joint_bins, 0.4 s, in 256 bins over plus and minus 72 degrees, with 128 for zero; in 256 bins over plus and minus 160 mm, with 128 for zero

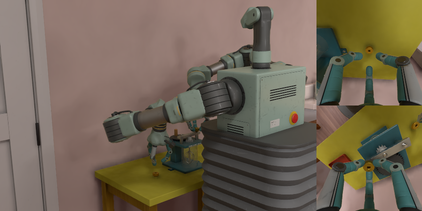R joints 106 30 -113 107 -105 85 -160, 475 -128 182, 0 0 -100, 88 47 0, 22, tips 0 -20 145, 16 9 146, -16 9 145. L joints 68 31 -81 111 -154 108 163, 485 102 80, 21 -5 -98, -49 86 -15, 37, tips 0 26 145, 23 -13 145, -22 -13 145. Torso joints 397. Base. Camera -829 1146 661, 76 -62 -20, -63 -77 -3

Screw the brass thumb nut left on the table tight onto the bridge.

124 129 135 128 122 135 207 13 128 128 128 128 128 128 128 128 128 127 119 126 102 140 129 115 70 128 130 129 130 127 129 126 127 129 128 128 128 128
